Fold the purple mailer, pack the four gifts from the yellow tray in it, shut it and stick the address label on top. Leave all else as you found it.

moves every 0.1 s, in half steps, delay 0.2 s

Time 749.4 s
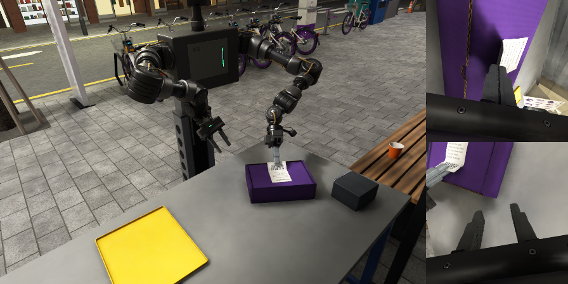C530 R504647492553580472421534449040e441562460 L557662478494569428498428431000e609592567

L503524503
L502510504
L499500510
L495500522
L490508536
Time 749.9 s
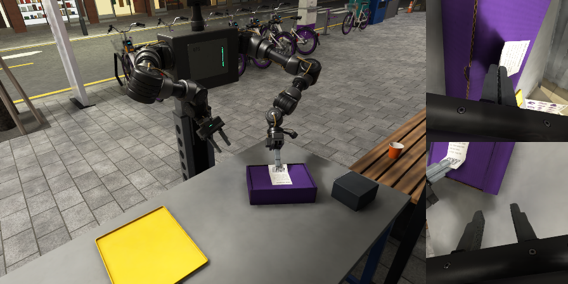C530 R504647492553580472421534449040e441562460 L557662478496569428497428431000e608592567

L491518532504502498500
L496526517
L496528507
hold
hold
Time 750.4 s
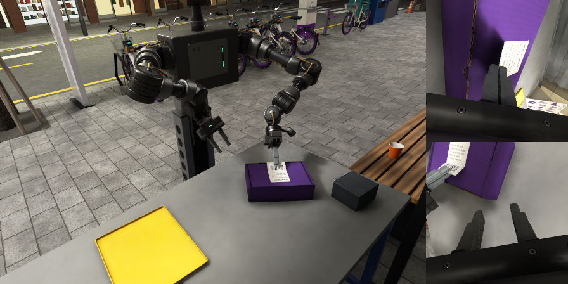C530 R504646493553580472421534449040e441562460 L556664482496569428497427431003e609593569

hold
hold
L498494480506514500500
L496476455506526500500
L496480424504534498500
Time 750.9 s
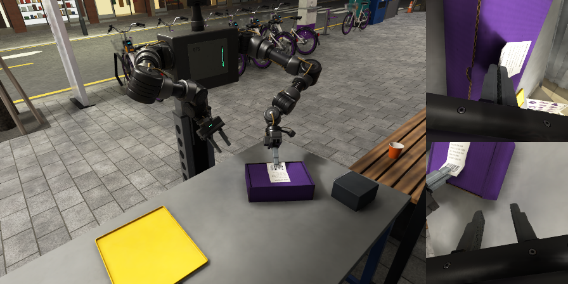C530 R504647493553580472421534449040e441562460 L556662480493569428494428431000e609593569

L495496407501532498500
L497508401500532497500e452488439
L496510405498528499500e445492438
L499518436498518499500
L501528474500508500500
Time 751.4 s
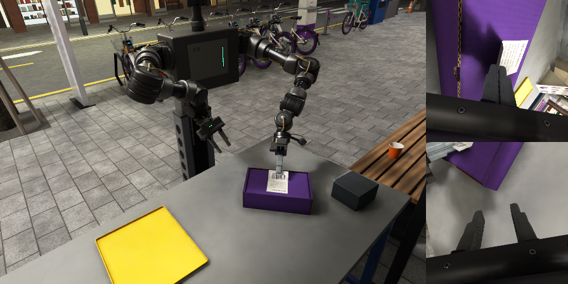C530 R504647493553580472421534449040e441562460 L554662459475570433476429434000e601588557

L503528497
hold
L503512505
L502502513
L502502525
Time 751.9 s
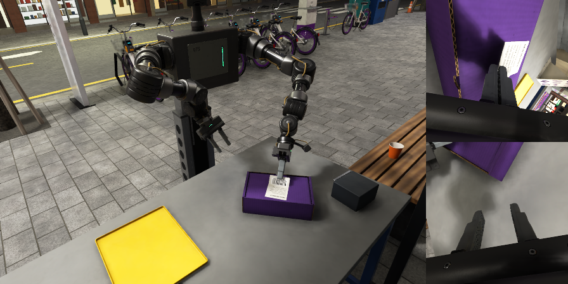C530 R504647493553580472421534449040e441562460 L554663457473569433475428436001e599589555

L502510538
L503520531
L503526518
L501528508
L500522506
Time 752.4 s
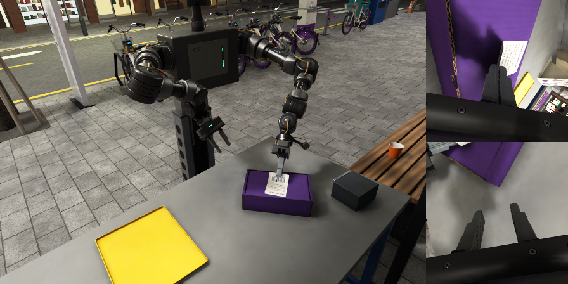C530 R504646493553580472421534449040e441562460 L555663462474569432476427436001e602589558

L501510508
L500500516
L500500528
L501508540
L503520531
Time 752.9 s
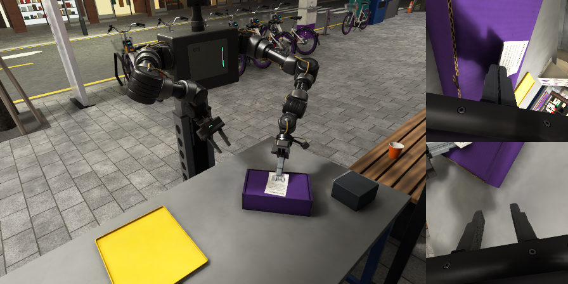C530 R504647492553580472421534449040e441562460 L554662464474569433475428435000e603589559

L501528517
L501530508
L500524506
L501510508
L500498516
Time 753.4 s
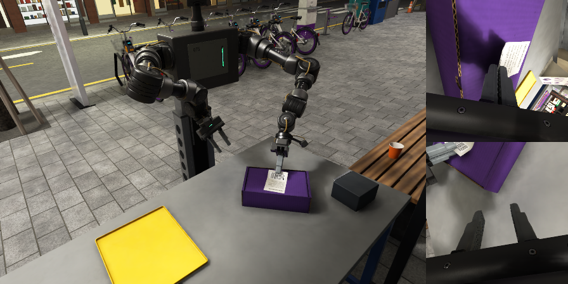C530 R504647493553580472421534449040e441562460 L555664467474569432476427436003e605590562

L500498528
L501508540
L501522533
L502528520
L501530508
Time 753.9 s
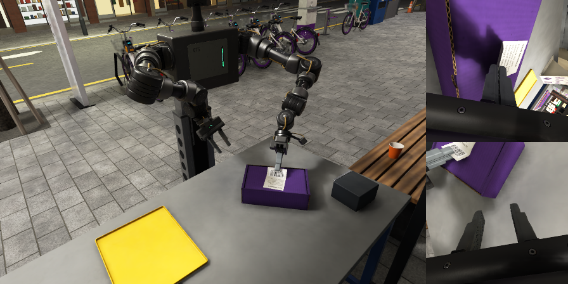C530 R504647493553580472421534449040e441562460 L555662471474569432476427436000e608590565

L500522506
L499508507e500490494
L500498516
L500498528
L499510541
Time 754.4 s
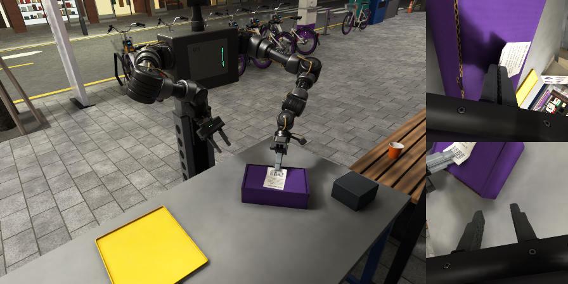C530 R504647492553580472421534449040e441562460 L555662472474569433475428435000e608589565

L501522533
L502530520
L502530510
L499522507
L501508508
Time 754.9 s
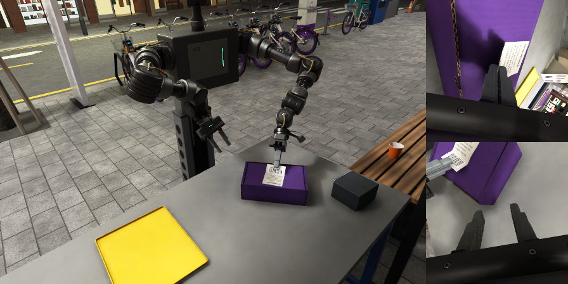C530 R504647493553580472421534449040e441562460 L555664477474569432476427436003e610590568

L500498516
L500498528
L500508537
L501522533
L502530520
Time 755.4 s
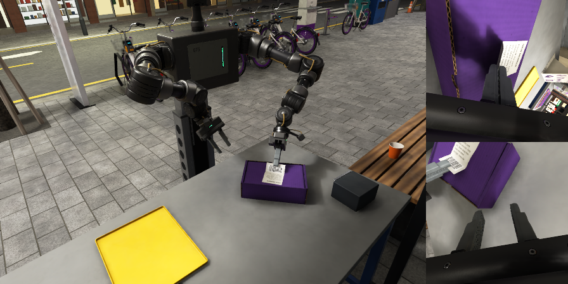C530 R503647492553580472421534449040e441562460 L555662480474569432475428436000e612589570

L502530510
L500524506
hold
hold
L520482507
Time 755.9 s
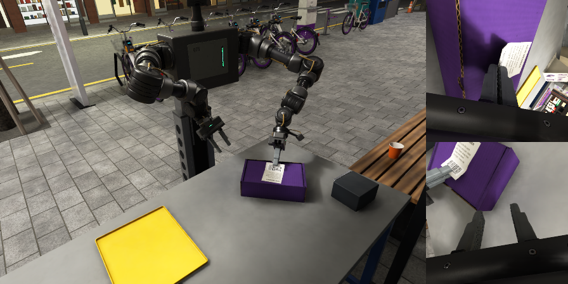C530 R504647493553580472421534449040e441562460 L555664482474569432475427436004e613591572

L543450511505500497537e527446515
L576432515e540428531
L592436518
L604444520
L598452517
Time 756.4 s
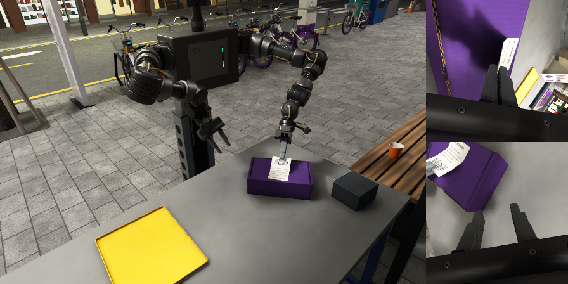C530 R504647492553580472421534449040e441562460 L567654483474570434474429434017e619581577

L565470510
L529488503
hold
hold
L499500502
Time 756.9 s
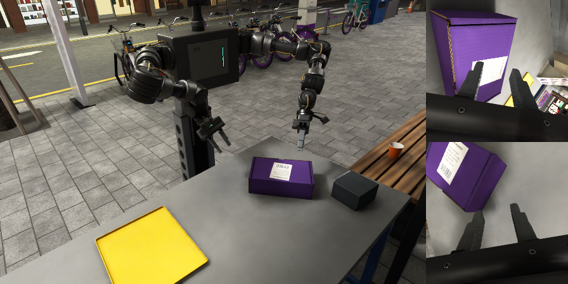C530 R504647492553580472421534449040e441562460 L580648485475571434474429434041e623575584

L485504490500500500460
L459512465
L434518445
L424522436e454518422
L422524437e450518423
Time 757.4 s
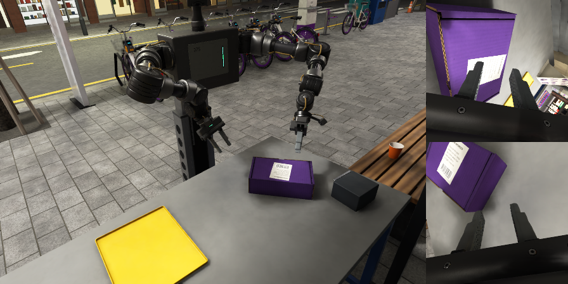C530 R504647493553580472421534449040e441562460 L574649480474571434474429434027e620577577

L427524438e444520424
L435534440
L450550442
L466556456
L484544476
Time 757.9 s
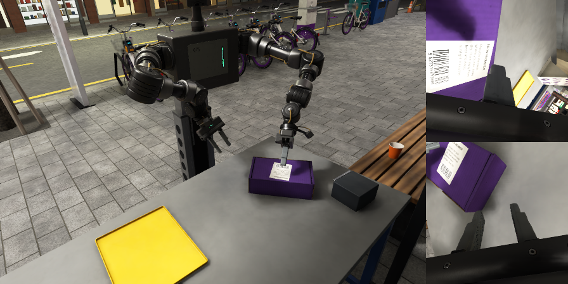C530 R504647492553580472421534449040e441562460 L556659464474571434474429434000e606584560

L497528495
L500522503
L500516503
L500510500
hold
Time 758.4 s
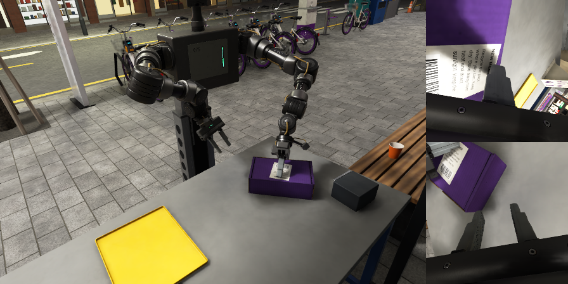C530 R504647493553580472421534449040e441562460 L555665463475570434474429434000e601589558

hold
hold
L500492500
L504478508
L515470539
L527474573e556476555
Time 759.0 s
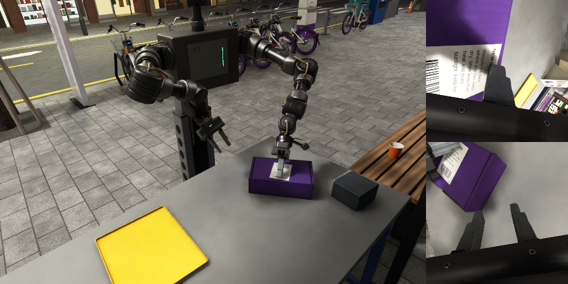C530 R504647492553580472421534449040e441562460 L555664463475571434474429434000e602588558

L537490602e566484577
L537506605
L526520577
L515526541
L502528513
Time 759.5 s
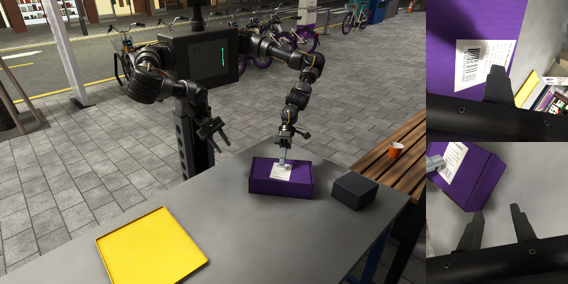C530 R504647493553580472421534449040e441562460 L562661481475571434474429434000e616586574

L500526503
L500518500
hold
hold
hold
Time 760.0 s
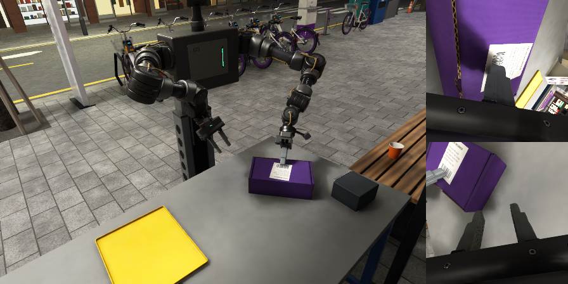C530 R504647493553580472421534449040e441562460 L563665484474570433475428435000e616589576

L521476500
L544444498503500500540
L575424492
L589434494e528442529
L602446494e524448528
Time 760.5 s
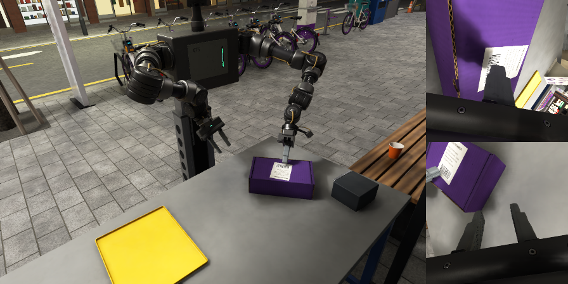C530 R504647492553580472421534449040e441562460 L570657483474571434475429434015e619583578

L599452494
L566470496
L528486498
hold
hold
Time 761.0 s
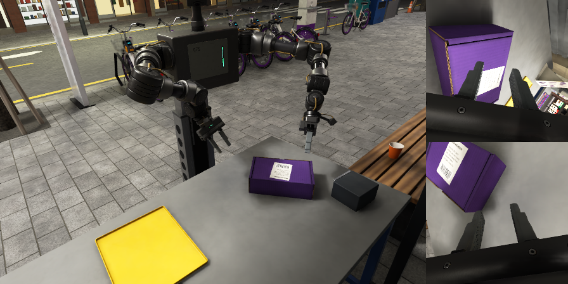C530 R504647492553580472421534449040e441562460 L589648482474571434475429434040e623574583

hold
hold
hold
hold
L500500500
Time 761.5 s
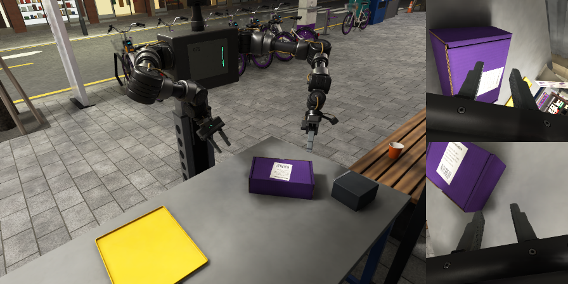C530 R504647492553580472421534449040e441562460 L588648482474571434475429434040e623574583

hold
hold
hold
hold
hold
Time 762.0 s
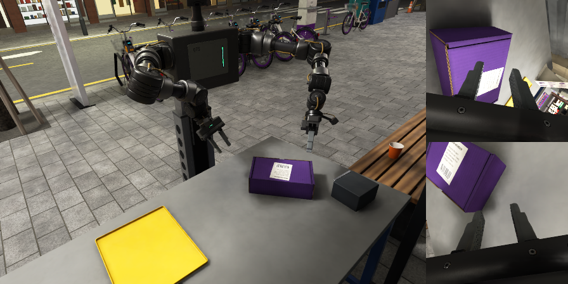C530 R504647492553580472421534449040e441562460 L588648482474571434475429434040e623574583

done
